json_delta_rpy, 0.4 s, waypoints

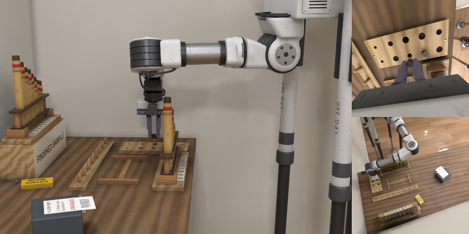R 504 -390 818, 0 -1 -100, -94 33 0, 17. Base. Camera 898 1299 1308, -26 -93 -24, -96 27 -1

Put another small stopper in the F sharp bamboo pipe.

{"arm": {"position": {"x": -14.0, "y": 78.9, "z": 87.6}, "rotation": {"roll": 0.2, "pitch": 0.1, "yaw": 0.0}, "grip": 0.12}}
